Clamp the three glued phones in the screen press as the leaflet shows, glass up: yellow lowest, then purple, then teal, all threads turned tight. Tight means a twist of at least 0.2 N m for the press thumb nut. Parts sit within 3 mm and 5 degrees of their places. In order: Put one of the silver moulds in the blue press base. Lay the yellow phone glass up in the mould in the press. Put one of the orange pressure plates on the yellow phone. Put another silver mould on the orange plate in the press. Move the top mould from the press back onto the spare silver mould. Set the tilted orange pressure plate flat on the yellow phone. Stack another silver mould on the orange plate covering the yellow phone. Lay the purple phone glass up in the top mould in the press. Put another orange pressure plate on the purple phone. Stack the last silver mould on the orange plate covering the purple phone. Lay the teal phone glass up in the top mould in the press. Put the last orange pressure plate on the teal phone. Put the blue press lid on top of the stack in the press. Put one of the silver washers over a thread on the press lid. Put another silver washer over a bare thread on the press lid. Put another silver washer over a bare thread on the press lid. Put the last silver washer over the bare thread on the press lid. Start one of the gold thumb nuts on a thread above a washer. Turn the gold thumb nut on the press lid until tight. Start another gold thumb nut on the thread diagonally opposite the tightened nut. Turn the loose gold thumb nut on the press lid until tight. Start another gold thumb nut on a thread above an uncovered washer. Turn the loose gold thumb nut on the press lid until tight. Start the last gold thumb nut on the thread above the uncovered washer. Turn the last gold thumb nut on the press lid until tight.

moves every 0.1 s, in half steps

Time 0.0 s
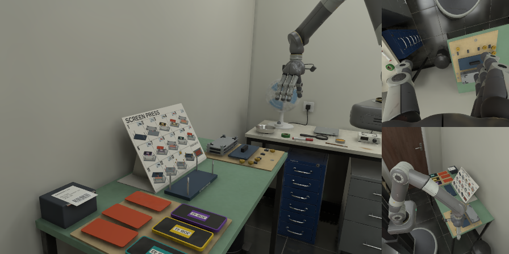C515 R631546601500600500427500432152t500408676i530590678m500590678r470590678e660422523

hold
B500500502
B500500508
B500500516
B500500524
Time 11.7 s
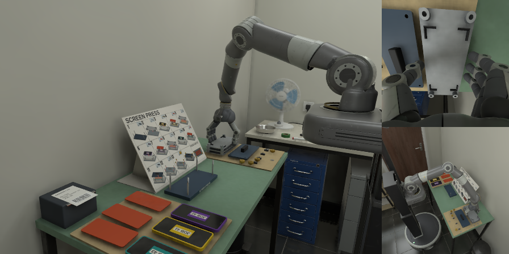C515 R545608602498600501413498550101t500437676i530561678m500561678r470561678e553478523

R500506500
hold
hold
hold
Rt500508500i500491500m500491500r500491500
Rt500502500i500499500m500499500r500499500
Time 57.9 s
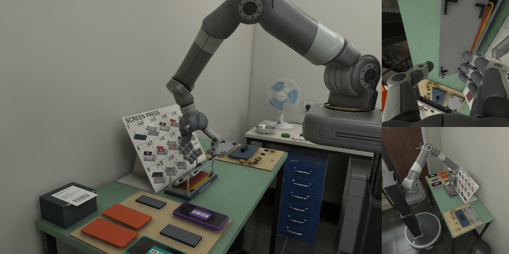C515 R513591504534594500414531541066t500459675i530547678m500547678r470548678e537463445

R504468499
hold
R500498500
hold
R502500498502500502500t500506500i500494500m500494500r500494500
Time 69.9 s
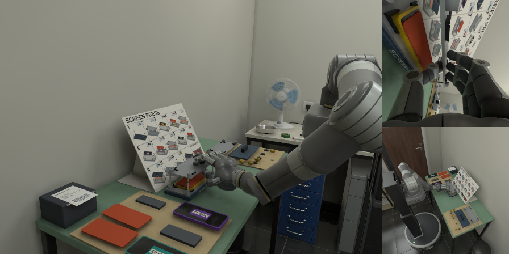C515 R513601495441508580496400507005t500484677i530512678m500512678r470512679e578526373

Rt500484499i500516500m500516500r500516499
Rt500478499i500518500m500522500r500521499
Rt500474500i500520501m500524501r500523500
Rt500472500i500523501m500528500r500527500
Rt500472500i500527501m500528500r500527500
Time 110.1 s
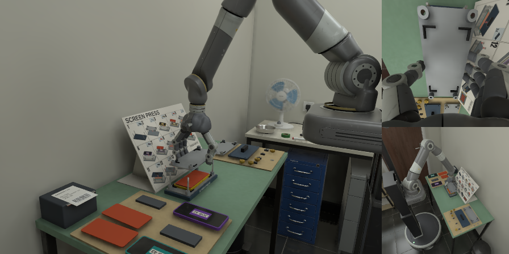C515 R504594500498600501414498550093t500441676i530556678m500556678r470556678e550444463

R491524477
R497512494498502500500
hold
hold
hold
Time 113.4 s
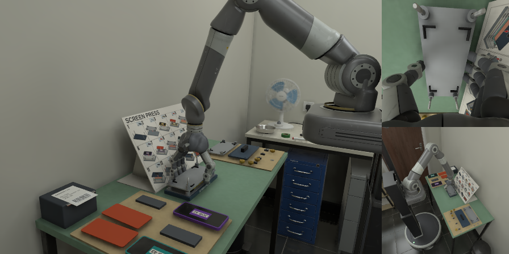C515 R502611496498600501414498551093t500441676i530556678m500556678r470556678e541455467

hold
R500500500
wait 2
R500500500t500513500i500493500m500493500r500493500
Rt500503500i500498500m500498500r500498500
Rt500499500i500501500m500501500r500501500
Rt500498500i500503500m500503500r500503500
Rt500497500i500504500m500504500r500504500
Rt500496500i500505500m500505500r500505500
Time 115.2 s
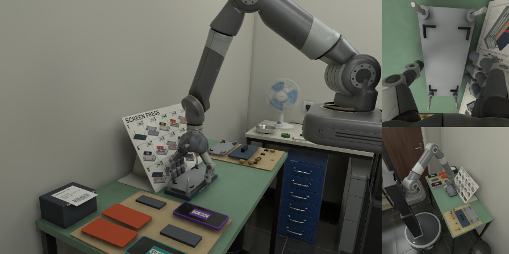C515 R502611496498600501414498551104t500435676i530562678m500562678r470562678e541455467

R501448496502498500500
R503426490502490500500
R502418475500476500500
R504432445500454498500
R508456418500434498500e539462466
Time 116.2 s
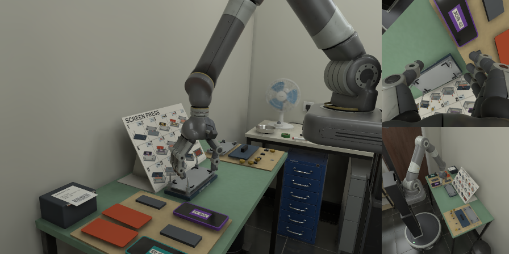C515 R505590463498600500411498454104t500435676i530562678m500562678r470562678e558437454

R508506400500424500500
R508512404500436498500
R506516416500452498500
R503522441500474500500
R503524467
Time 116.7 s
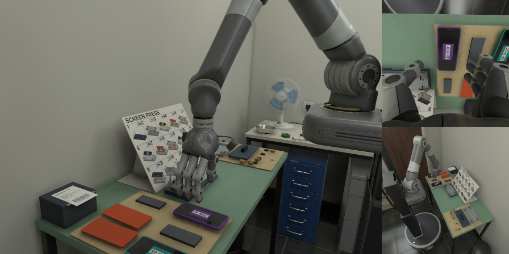C515 R507593440499600500446499416104t500435676i530562678m500562678r470562678e556439447

R502514488
hold
hold
R500500500498500500500
hold
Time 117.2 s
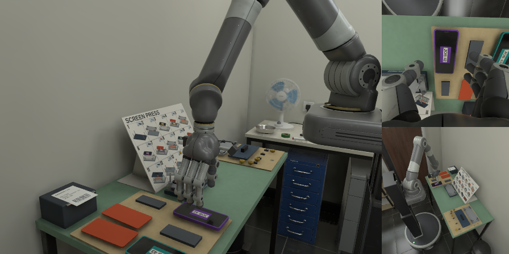C515 R507596437499600499447499415104t500435676i530562678m500562678r470562678e555440446

hold
hold
R500518500t500508500i500494500m500494500r500495500
R500538500t500514500i500488500m500488500r500489500
R498546500i500488500m500488500r500488500
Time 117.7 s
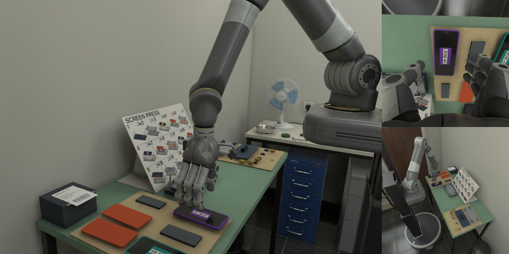C515 R507600437499600499447499415093t500441676i530557678m500557678r470558678e552443446

R500544500t500501500i500499500m500501500r500500499
R502542500t500507500i500497500m500498500r500498500
R500540498t500499500i500497500m500497500r500497500
R500530498t500502500
R500520500t500506500i500496500r500496500
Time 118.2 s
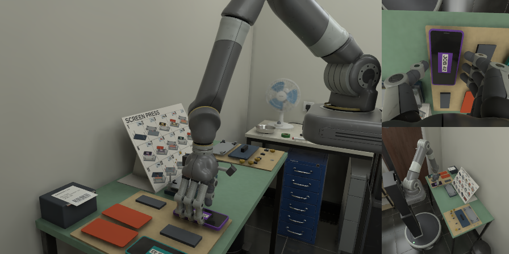C515 R507611437499600499447499415081t500447676i530551678m500551678r470551678e545451445

R502514502t500515498i500493499m500494499r500493499
R502512502t500503500i500498500m500498500r500498500
R500508500t500496500i500502500m500501500r500501500
R500508500t500494500
Rt500495500i500503500r500502500
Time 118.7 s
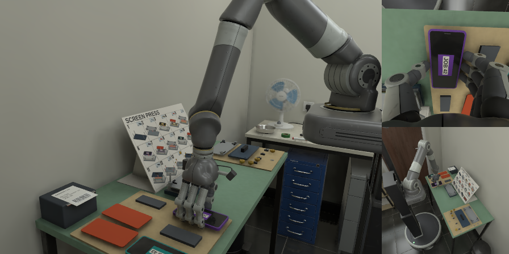C515 R507615437499600499447499415076t500450676i530548678m500549678r470548678e543453444

Rt500498500i500501500r500501500
hold
Rt500501500
hold
R500500500
Rt500504500i500496500m500496500r500496500
Rt500505500i500495500m500495500r500495500
Rt500505500i500495500m500495500r500495500
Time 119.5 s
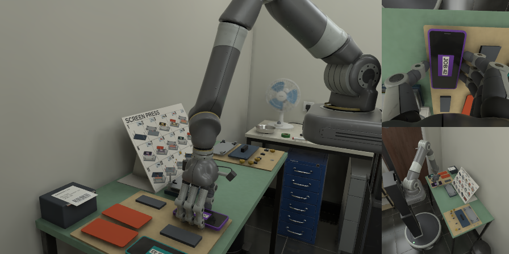C515 R507615437499600499447498415073t500450676i530547678m500547678r470547678e543453444

Rt500499500i500495500m500499500r500500501
Rt500504500i500499500m500499500r500499500
Rt500508499i500497500m500497500r500496500
Rt500513498i500496499m500495499r500494499
Rm500494499
R500498500i500494499m500493499r500493499
R500496500
R500492500
R500486500
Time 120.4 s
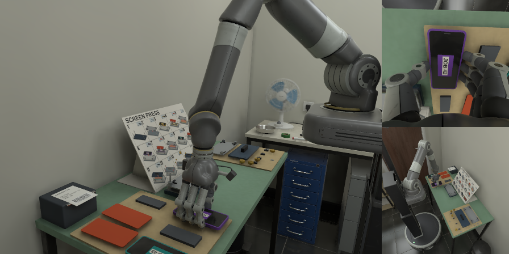C515 R507614437499600499447498415070t500452676i530546678m500546678r470546678e544453445

R500480500
R500468500
R500456502e528468496
R499440510e537460503
R499432522500504500500
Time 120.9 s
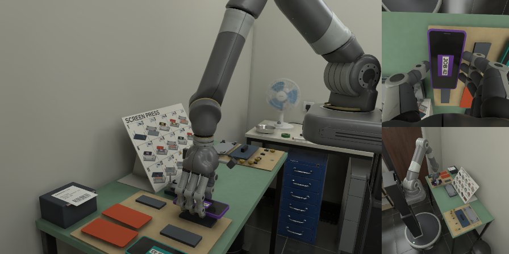C515 R507604437499600499447498415070t500452676i530546678m500546678r470546678e550445445

R498438553500526500500
R495452576500548498500
R492472582500562498500
R492486580500568500500
R495494576500568500500
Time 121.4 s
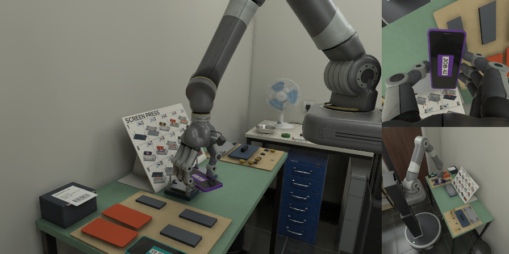C515 R505593456498600499415498448070t500452676i530546678m500546678r470546678e557438452

R496498571500568500500
R496500571502568500500
R494500572502566500500
R492498572500566500500
R493498578500566500500
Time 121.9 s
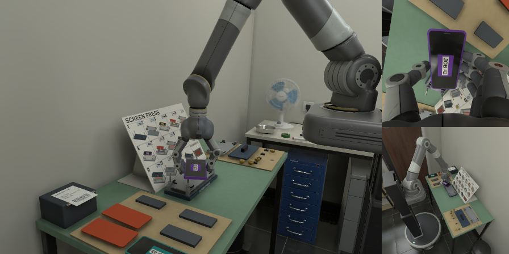C515 R504593475498600500400498505070t500452676i530546678m500546678r470546678e554440456

R496502583500562500500
R494504582500554502500e480520515
R495510561502534500500e480520513
R498516539502514500500e482518517
R501512518e491510509
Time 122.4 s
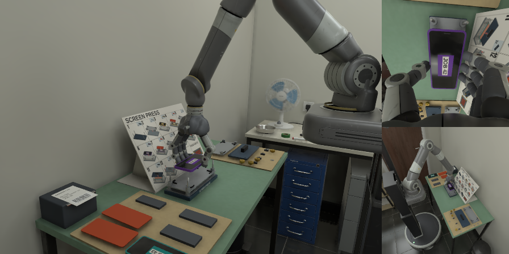C515 R503595495499600501414499550070t500452676i530546678m500546678r470546678e549445461

R501504506500500502500
hold
hold
hold
hold
hold
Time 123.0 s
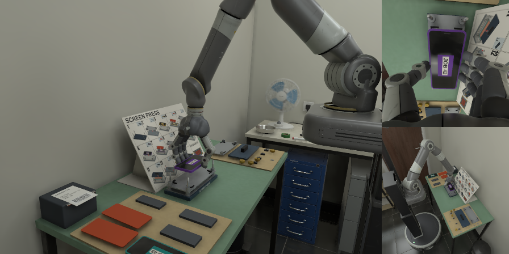C515 R503596496498600501414498551070t500452676i530546678m500546678r470546678e549445462

R500520500500502500500
R500540500
R500546500
R498540498500500500500
R502528500
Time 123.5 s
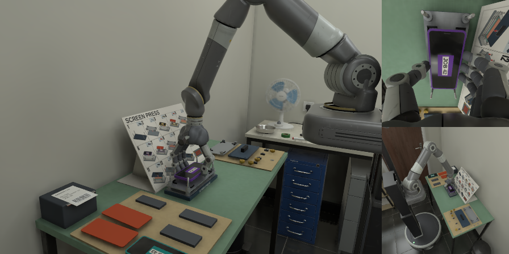C515 R502605496499600501414498551070t500452676i530546678m500546678r470546678e544451464

R502516500
R500508500
R500504500
R500502500
hold
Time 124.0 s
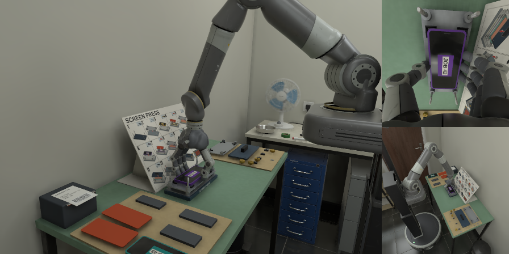C515 R502608496499600501414498551070t500452676i530546678m500546678r470546678e542453465

hold
Rt500506500i500497500m500497500r500497500
Rt500499500i500499500m500499500r500499500
Rt500498500i500502500m500502500r500502500
Rt500498500i500503500m500503500r500503500
Rt500497500i500505500m500505500r500505500
Rt500496500i500505500m500505500r500505500
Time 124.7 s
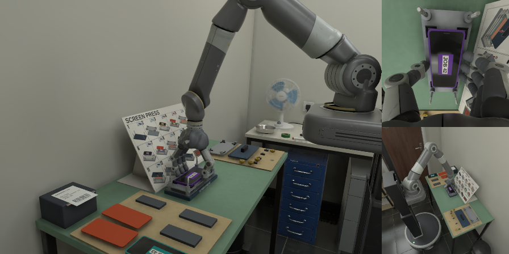C515 R502608496499600501414498551077t500449676i530549678m500549678r470549678e542453465

hold
hold
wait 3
R500498500
R500484500
R500462500
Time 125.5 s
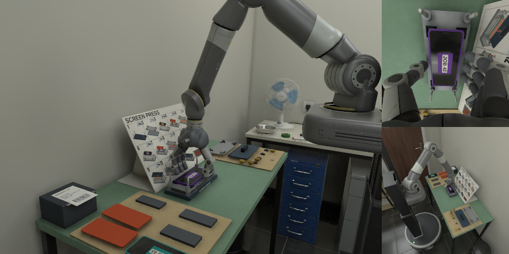C515 R502605496498600501414498551082t500446676i530552678m500552678r470552678e543452464

R493440491500494500500
R480424473500484498500
R461434453500470498500
R442462434500454498500
R430486423500440498500
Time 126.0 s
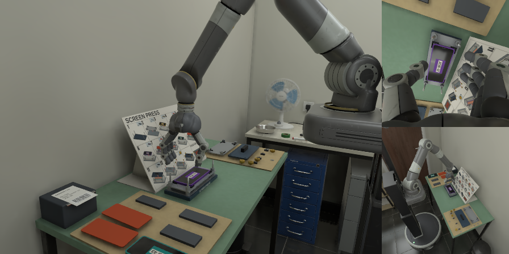C515 R492590484499600500403499524082t500446676i530552678m500552678r470552678e550444457

R428496420500430500500e482520474
R428498420500426500500
R430500419500424500500
R430502421500422500500
R428502422498424500500
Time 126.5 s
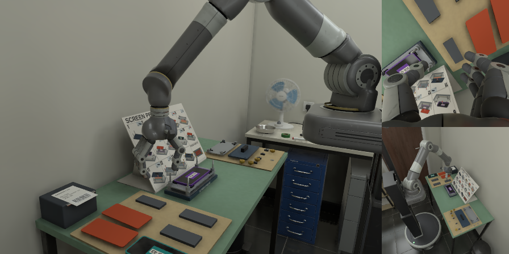C515 R472590461500600500412500452082t500446676i530552678m500552678r470552678e544451452

R428506420498430502500
R430514421500436502500
R434526425500448502500
R440542432498464502500
R456550450498478500500
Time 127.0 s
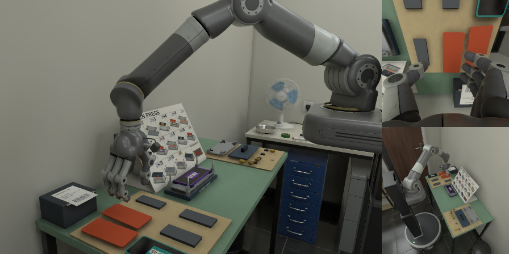C515 R454598441500600499446500416082t500446676i530552678m500552678r470552678e534467448

R478550475
R493536491
R498514498
R500502500
R502500502500500502500
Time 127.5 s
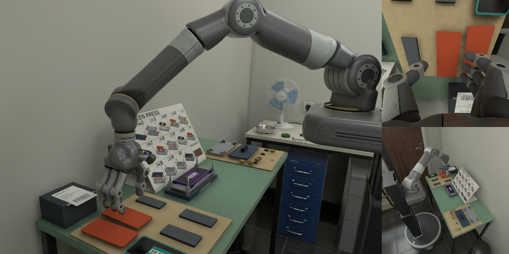C515 R452604439500600499447499415082t500446676i530552678m500552678r470552678e530475447

hold
hold
R500500500
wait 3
R500514500t500505500i500495500m500495500r500495500
R502528500
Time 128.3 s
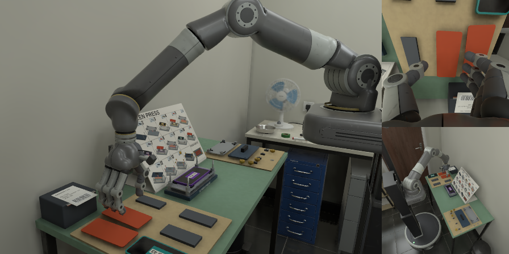C515 R452604439499600499447499415082t500446676i530552678m500552678r470552678e530475447

R502534500t500505500i500495500m500495500r500495500
R500528500t500506500
R500522500t500502500
R500518500t500505500i500497500m500497500r500497500
R500512498t500499500i500499500m500499500r500499500
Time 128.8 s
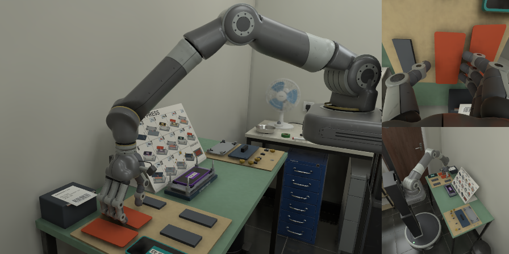C515 R452613439499600499447499415070t500453676i530546678m500546678r470546678e528481447

R497506496t500499500
R495506493
R497508492
R499510496
R498508498
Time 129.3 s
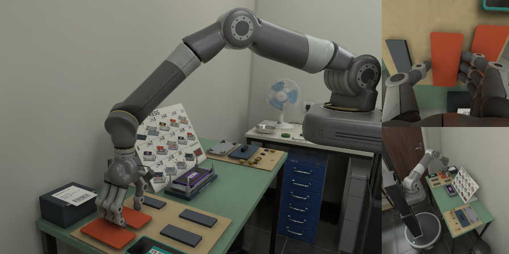C515 R451615437499600499447499415070t500452676i530545678m500545678r470545678e528483446

R498506500
R500504500r500501500
Re499502496
Rm500501500
hold
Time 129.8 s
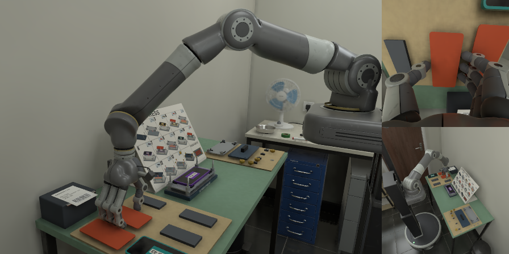C515 R451615437499600500447499415070t500452676i530545678m500545678r470545678e528484445

hold
Rt500505500i500495500m500495500r500495500
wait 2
Rt500505500i500495500m500495500r500495500
Rt500501500m500495500r500495500
Ri500500501m500499500r500499500
Rt500504500i500499500
Rt500505500
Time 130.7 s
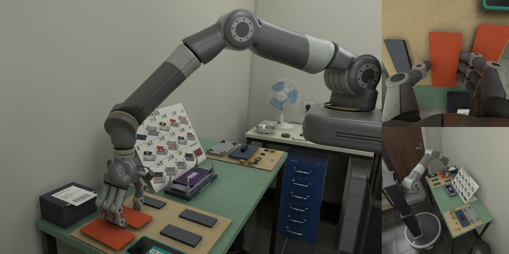C515 R451615437499600499447499415065t500453676i530541678m500541678r470541678e528484445

Rm500499500r500499500
Rr500498500
R500504500m500498500
R500500500
R500496500
R500492500
R500484500
R500478500
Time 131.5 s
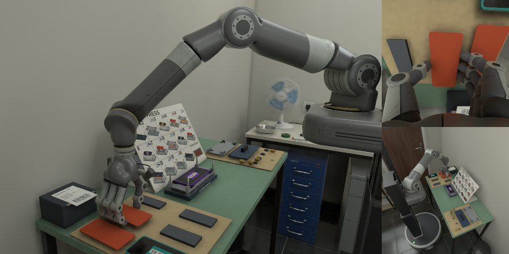C515 R451613437499600499447499415064t500454676i530541678m500541678r470541678e528482445

R500470500
R502462502
R505448505
R510436513
R524438529500508498500
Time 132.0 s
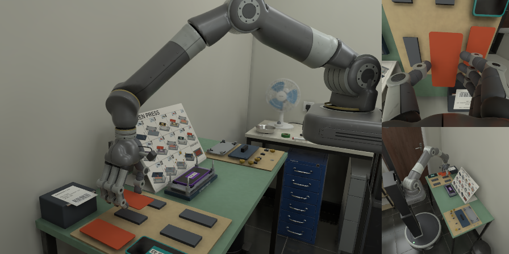C515 R453599439499600499447499415064t500454676i530541678m500541678r470541678e532472447

R543448548500524498500
R556464565500542500500e534436513
R563480572500552500500e532446510
R563490572500558498500
R561496572500564498500
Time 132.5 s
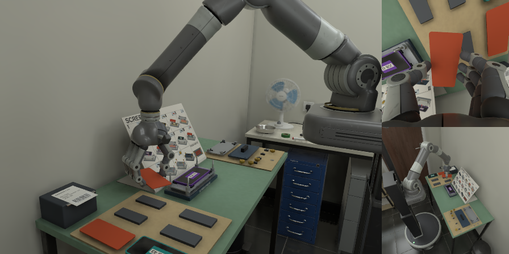C515 R469592457498600499414498448064t500454676i530541678m500541678r470541678e540456451

R561500570500566498500
R560500568500566498500
R560500568500566498500
R561500570500566500500
R561500570502564500500
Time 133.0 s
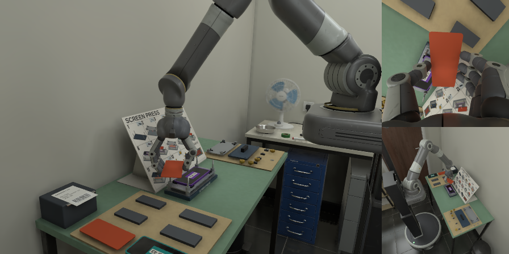C515 R486592477498600500401498511064t500454676i530541678m500541678r470541678e546448455

R563500572502560498500e513484506
R563502572500552498500e512486512
R560504568500544498500
R549510556500532498500
R532518536502514500500
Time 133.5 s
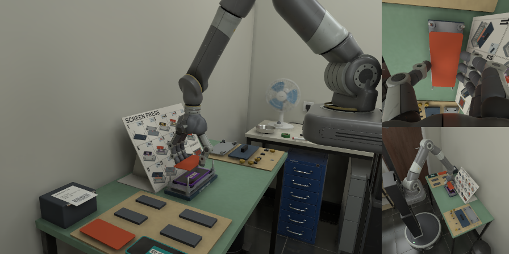C515 R501594494499600500414499551064t500454676i530541678m500541678r470541678e549445460

R517520518502504500500
hold
hold
hold
R500500500
hold
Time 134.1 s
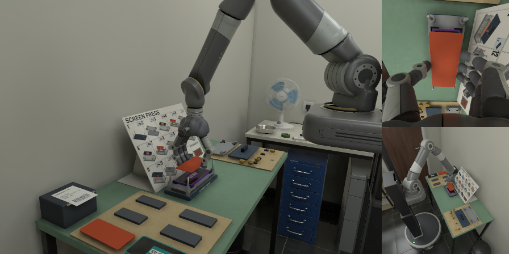C515 R502596496499600501414499551064t500454676i530541678m500541678r470541678e548446461

hold
hold
R498518502
R498536502500500498500
R498540502
R498534500
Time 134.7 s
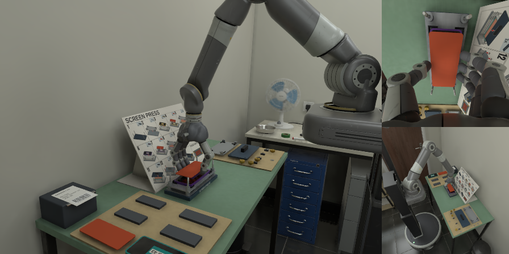C515 R502602496500600501414500551064t500454676i530541678m500541678r470541678e544450463

R500526498500500500500
R500518500
R500510502
R502504500
R502502500
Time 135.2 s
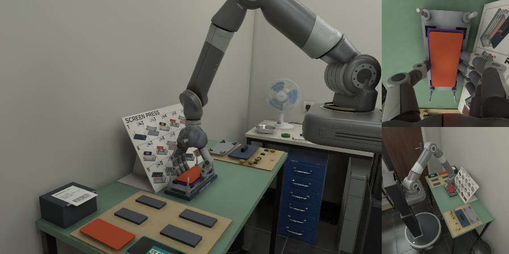C515 R502607496500600501414500551064t500454676i530541678m500541678r470541678e542453464

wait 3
Rt500501500i500499500m500499500r500499500
Rt500499500i500501500m500501500r500501500
Rt500498500i500502500m500502500r500502500
Rt500496500i500504500m500504500r500504500
Rt500495500i500505500m500505500r500505500
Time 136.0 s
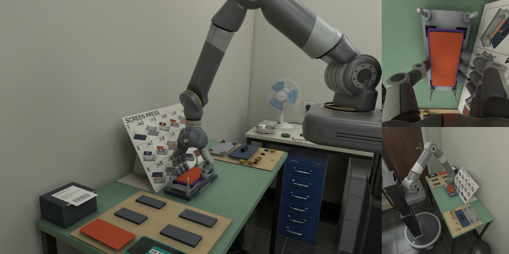C515 R502607496500600501414500551069t500451676i530544678m500544678r470544678e542453464

Rt500487500i500513500m500513500r500513500
Rt500481500i500520500m500520500r500520500
Rt500484500i500518500m500518500r500518500
hold
hold
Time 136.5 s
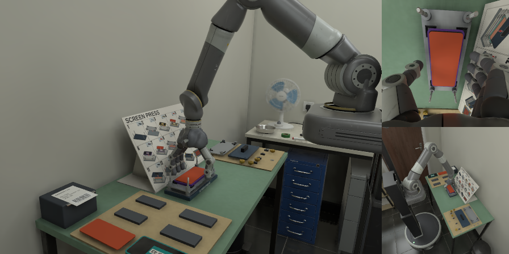C515 R502607496501600501414500551109t500433676i530565678m500565678r470565679e542453464

hold
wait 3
R500498500
R500494500
R500474500
R503452506500502500500
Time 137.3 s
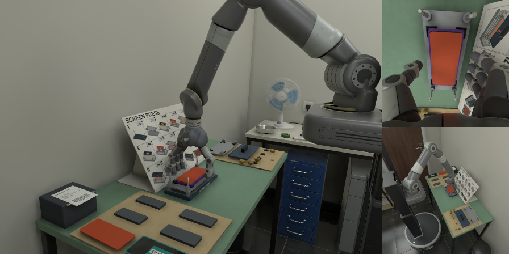C515 R502606496501600501414500551110t500432676i530565678m500565678r470565679e543452463

R509434523500512500500
R519428544500526500500
R529448571500544500500
R535476588500560500500
R537494598500574500500
